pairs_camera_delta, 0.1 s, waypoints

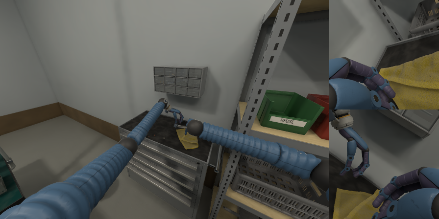R 160 155 794, -10 63 77, 38 -69 62, 30, tips 15 19 145, 23 63 142, 6 64 142, -10 64 137. L 121 122 1025, 19 94 28, -96 24 -15, 30, tips 15 -19 144, 23 -64 142, 6 -64 142, -11 -65 137. Head 17 24. Camera 1543, 0 -91 -42

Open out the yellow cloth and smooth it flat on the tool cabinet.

R: position x=+16 y=+40 z=-1 rotation rx=-8.1 ry=+5.9 rz=+4.5 grip=-1 thumb thumb_x=+0 thumb_y=+0 thumb_z=+0 index index_x=+0 index_y=+0 index_z=+0 middle middle_x=+0 middle_y=+0 middle_z=+0 | L: position x=+1 y=+0 z=+0 grip=-1 thumb thumb_x=+0 thumb_y=+1 thumb_z=+0 index index_x=+0 index_y=+0 index_z=+0 middle middle_x=+0 middle_y=+0 middle_z=+0 ring ring_x=+0 ring_y=+0 ring_z=+0 | head pan=+0.8 tilt=+0.4
